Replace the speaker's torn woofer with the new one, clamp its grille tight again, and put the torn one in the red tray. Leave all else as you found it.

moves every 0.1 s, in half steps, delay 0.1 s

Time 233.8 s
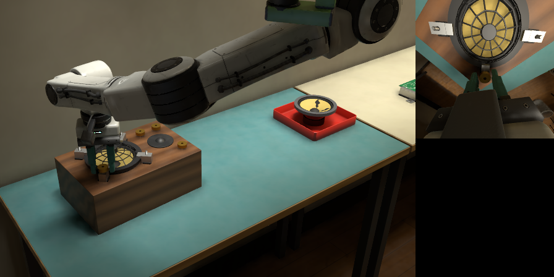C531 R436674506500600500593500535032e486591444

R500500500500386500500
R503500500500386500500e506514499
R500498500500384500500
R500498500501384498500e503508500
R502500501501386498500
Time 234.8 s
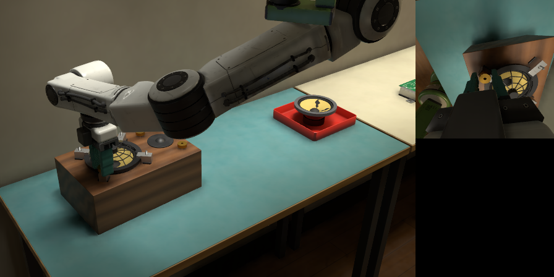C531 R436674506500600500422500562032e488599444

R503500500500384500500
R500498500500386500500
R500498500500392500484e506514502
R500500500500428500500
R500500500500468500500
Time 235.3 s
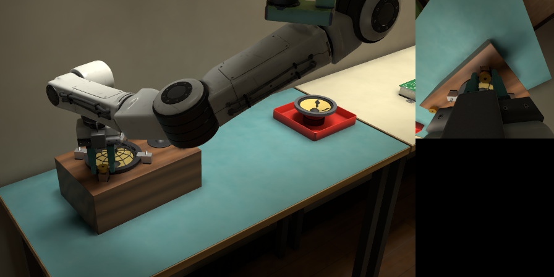C531 R436674506500600500403500474032e490602444

hold
R502498501500506500500
R502498501500546500500
R502498501500590500500e494484498
R500498500500612500500
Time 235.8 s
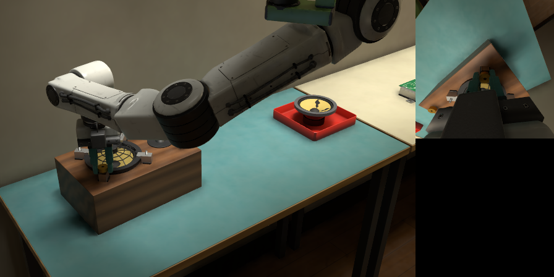C531 R436674506500600500400500503023e489601444

R500498500500614500490e491480499
R500498500500614500500
R502498501500614500500e493482500
R502498501500616500500
R502498501500616500500e494484501
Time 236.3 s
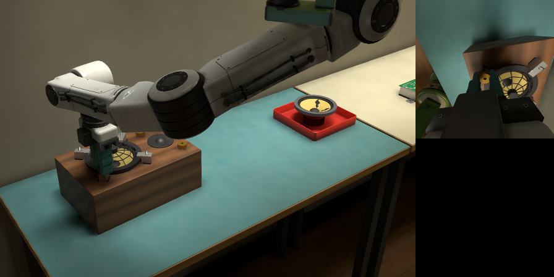C531 R436674506500600500453500588023e487597444

R500498500500614500500
R500498500500614500500e496484499
R502498501500616500500
R502498501500616500500e496486499
R502498501500614500500
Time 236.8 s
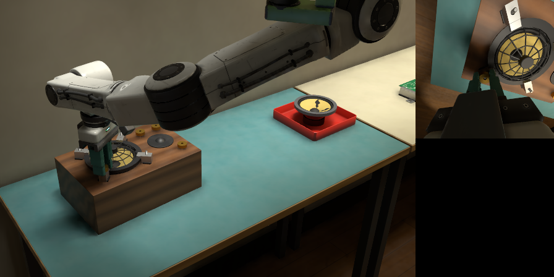C531 R436674506500600500554500584023e486593444

R500498500500614500500e497490500
R500498500500616500500
R500498500500616500500e496484499
R502498501500614500500
R502498501500614500500
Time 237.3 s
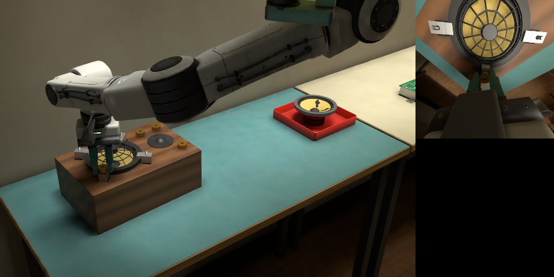C531 R436674506500600500600500495023e485590445

R502498501500614500500e497490500
R500498500500616500500
R500498500500616500500e497488500
R500498500500614500500
R502498501500614500500
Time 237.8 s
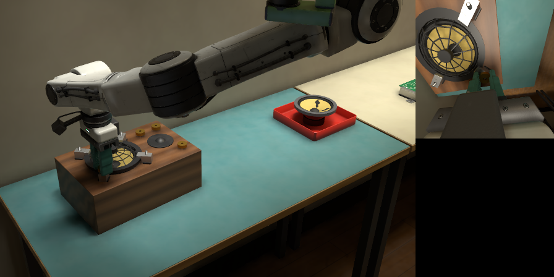C531 R436674506500600500545500411023e484588445

R502498501500616500500e497492500
R502498501500616500500
R500498500500608500510
R500498500500572500509e499494502
R500498500500532500500
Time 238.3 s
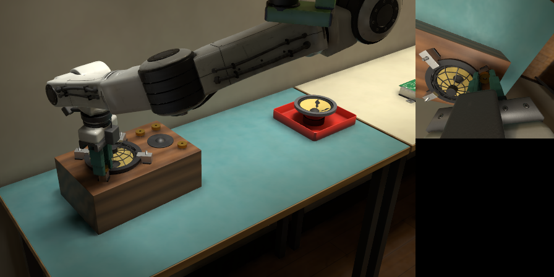C531 R436674506500600500455500411025e484587445

hold
hold
R500500500500500500500
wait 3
R503498500500452500500
R503498500500402500500e501504498
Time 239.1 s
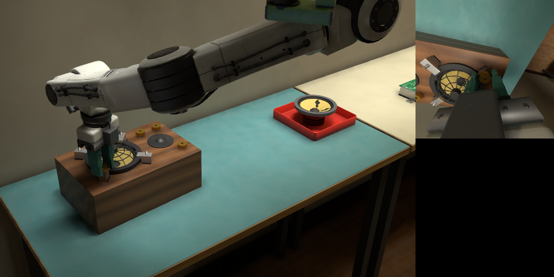C531 R436674506500600500455500411032e484587445

R500500500500382500500
R498500499500382500500e501504498
R500500500500380500500
R500498500500380500500
R502498501500380500500e503506500
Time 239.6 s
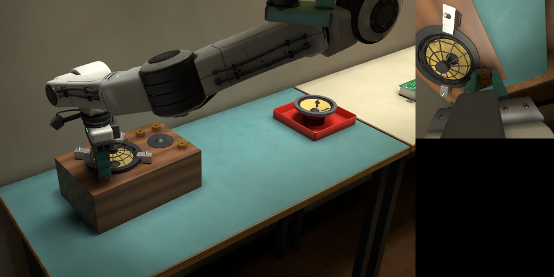C531 R436674506500600500557500418032e485589445

R501500498500380500500
R500500500500382500500e503506500
R500500500500382500500
R500498500500380500500e501504498
R501500498500380500500
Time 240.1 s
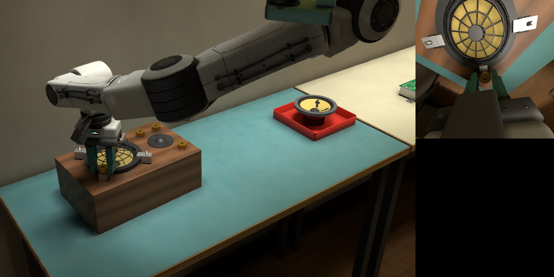C531 R436674506500600500599500513032e485591444

R500500500500380500500
R502500501501380498500e504512501
R500498500501382498500
R500498500500382500500
R502500501500380500500e503510500
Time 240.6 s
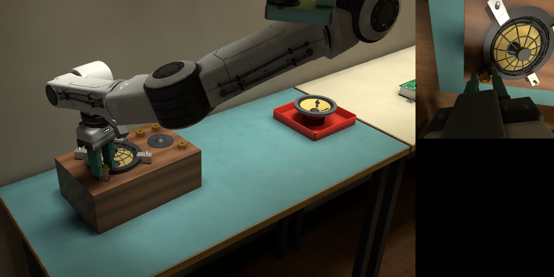C531 R436674506500600501534499594032e487595444

R500500500500388500484
R498498499500426500500
R500500500500466500500
hold
R502500501500506500500
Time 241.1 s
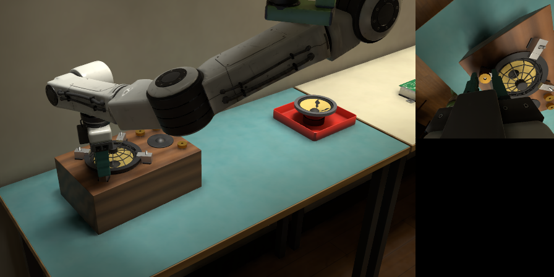C531 R436674506500600500467500594029e487596444

R502498501500544500500
R502498501500584500500e494486501
R502498501500604500500
R500498500500608500500
R500498500500610500490e494486501
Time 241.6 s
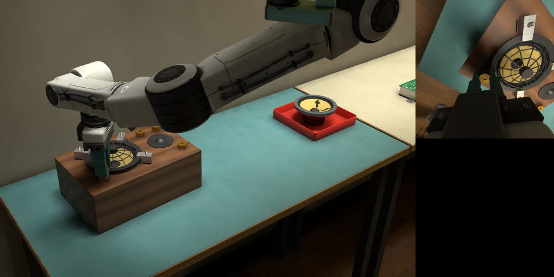C531 R436674506500600500527500596023e487594444

R500498500500608500500
R502498501500608500500
R502498501500608500500e497488500
R502498501500608500500
R500498500500608500500e497488500
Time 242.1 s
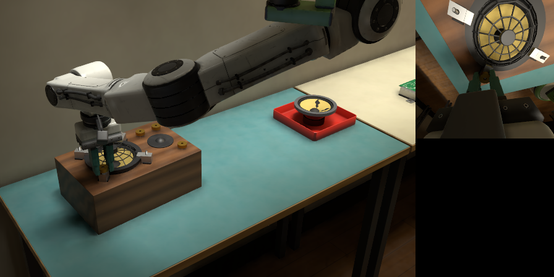C531 R436674506500600500595500530023e485591445

R500498500500610500500
R500498500500610500500e497490500
R502498501502608501500
R502498501502608501500e498492499
R502498501500608500500
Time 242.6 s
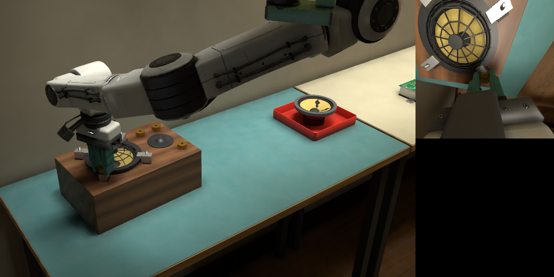C531 R436674506500600500577500436023e485589445

R500498500500604500500e497490500
R500498500500588500500
R500498500500566500500
R500498500500538500500
hold
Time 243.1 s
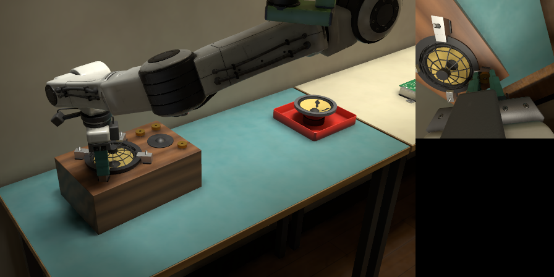C531 R436674506500600500512500401023e484588445

hold
hold
R502498501502498501511
R502496501502496501500
R502496501500496500500
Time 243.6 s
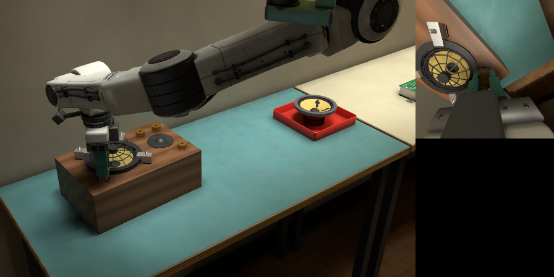C531 R436674506500600500511500401023e484588445

hold
hold
hold
hold
hold
R501484498
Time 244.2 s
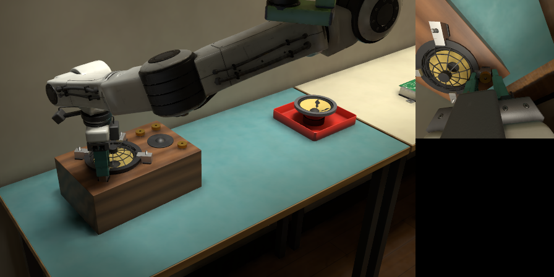C531 R436674506500600500512500401034e484588445

R502470501500492500500e496478495
R504464518500458500500e492474504
R512468541500420500500
R521478570500402500500
R528490587500400500500e482506556
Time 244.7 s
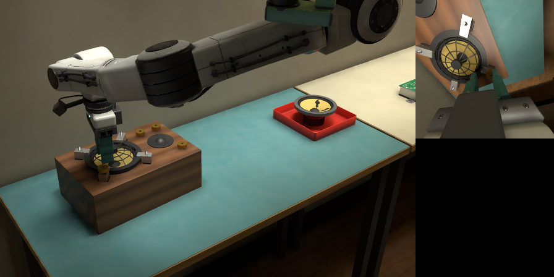C531 R439667514500600500557500418034e482585448

R533498604500400500500e480506567
R534500609500400500500e481506577
R537500616500398500500
R537498619500396500500
R534508609501396498500e494518590
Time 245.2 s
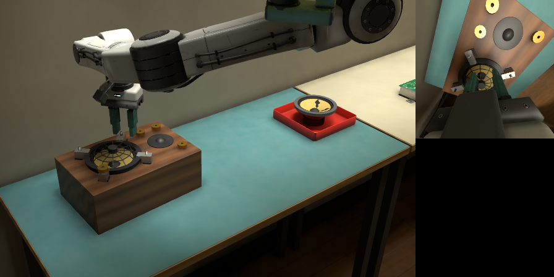C531 R448666544500600500600500496034e477587470

R530518591500396500500e501518577
R520530561500396500500e505524558
R511538535500398500500e510528534
R503528512502430501500
R502510504502470501500
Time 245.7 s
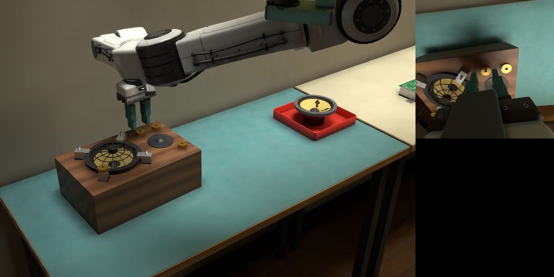C531 R452674559500600500568500573034e478593483

hold
hold
R500510500500498500500
R500522500500494500500
R500528500
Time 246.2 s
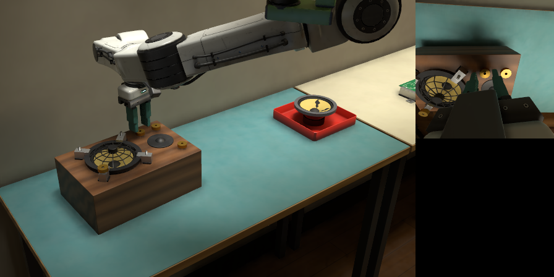C531 R452676559500600500564500577034e479595484

R500526500500500500482
R503516500500504500500
R502504501500506500500
R500498500
R500498500500502500500
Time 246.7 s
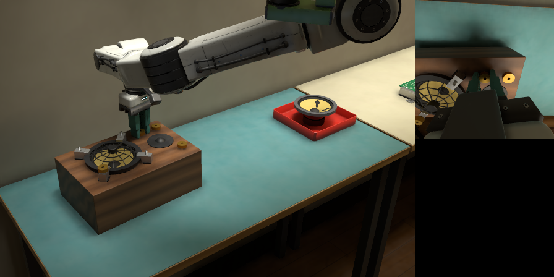C531 R452680559500600500566500575023e480597485

hold
hold
R500498500500500500490
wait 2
R500480500
R500462500500492500500
R500462500500454500500e493480492
R500472497500412500500e495488494
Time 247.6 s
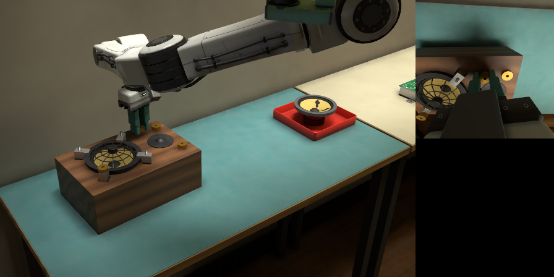C531 R452675559500600500562500579023e479594483

R495472494500392500500e497492490
R488470489500388500500e498494489
R481474486501388498500e498498489
R475480480501388498500e499500484
R469490475500386500500e501502486
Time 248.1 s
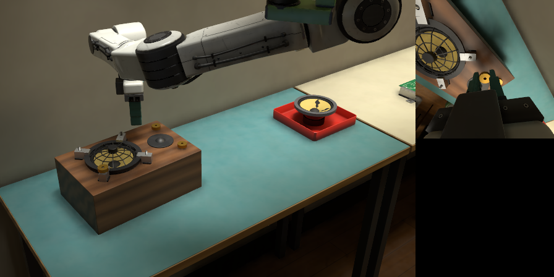C531 R449668556500600500468500595023e478593480

R467498471500386500500e502508487
R470504476500388500500e504510488
R477508481500388500500e503510492
R485512487500386500500
R491514491500394500500
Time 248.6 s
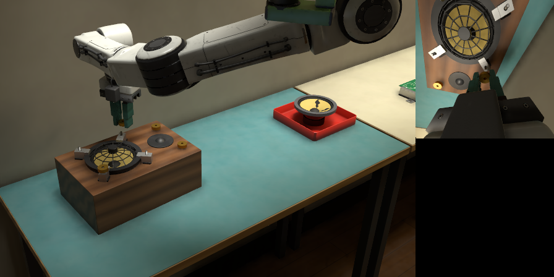C531 R442668550500600500402500520023e479596478

R495508496500434500500
R498502499499476502500
hold
R502498501500500500500
hold
